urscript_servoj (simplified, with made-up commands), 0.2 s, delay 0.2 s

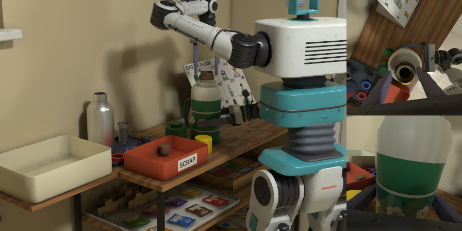R joints 43 19 -86 87 -63 -9 -70, 470 174 94, 44 88 -18, 89 -45 0, 123. L joints 112 36 -100 97 108 -91 35, 463 158 290, 0 0 -100, -41 -91 0, 69. Torso joints 397. Base. Camera -1477 1136 725, 88 -38 -27, -40 -92 0
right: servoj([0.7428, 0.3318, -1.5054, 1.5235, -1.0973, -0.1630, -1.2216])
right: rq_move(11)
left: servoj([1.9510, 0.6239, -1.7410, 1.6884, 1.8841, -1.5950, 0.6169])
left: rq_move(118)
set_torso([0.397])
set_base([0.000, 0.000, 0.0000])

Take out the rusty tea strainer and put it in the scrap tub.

right: servoj([0.7446, 0.3324, -1.5084, 1.5247, -1.0934, -0.1649, -1.2229])
right: rq_move(31)
left: servoj([1.9608, 0.6219, -1.7475, 1.6864, 1.8927, -1.5930, 0.6147])
left: rq_move(178)
set_base([0.000, 0.000, 0.0003])
